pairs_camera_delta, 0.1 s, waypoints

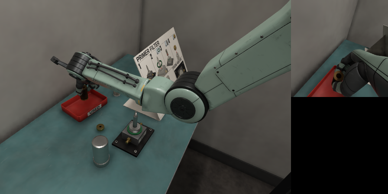R -262 -33 858, -43 60 67, 38 -55 74, 25, tips 20 32 149, 32 75 150, 8 77 150, -14 51 67. Camera 636, 9 -77 -63

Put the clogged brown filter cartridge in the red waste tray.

position x=+0 y=+7 z=+5 rotation rx=+0.1 ry=-0.1 rz=+0.1 grip=-14 thumb thumb_x=+2 thumb_y=+14 thumb_z=-4 index index_x=-3 index_y=-9 index_z=-3 middle middle_x=-1 middle_y=-5 middle_z=-2 ring ring_x=+0 ring_y=-1 ring_z=+1
